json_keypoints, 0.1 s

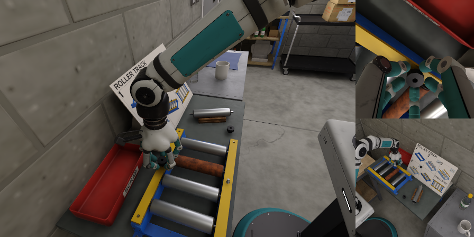R 607 123 84, 0 0 -100, -28 -96 0, 35, tips 0 -25 147, 24 -8 146, 15 21 147, -15 20 146, -24 -8 146. Base. Camera 425 426 527, 29 -72 -63, -94 -34 -5
{"arm": {"points": [607.4, 122.7, 204.2, 615.0, 149.0, 84.2, 599.6, 96.7, 84.1], "thumb": [0.0, -25.2, 146.5], "index": [24.3, -8.0, 146.1], "middle": [14.6, 20.8, 146.5], "ring": [-15.3, 20.0, 146.5], "little": [-24.1, -7.5, 146.3]}, "base": [0.0, 0.0, 0.000]}

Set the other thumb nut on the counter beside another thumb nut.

{"arm": {"points": [607.5, 122.4, 204.2, 624.1, 144.1, 84.2, 590.3, 101.0, 84.2], "thumb": [0.0, -25.1, 146.3], "index": [24.8, -8.7, 146.1], "middle": [15.0, 21.3, 146.6], "ring": [-15.4, 20.1, 146.4], "little": [-23.8, -7.5, 146.4]}, "base": [0.0, 0.1, 0.000]}
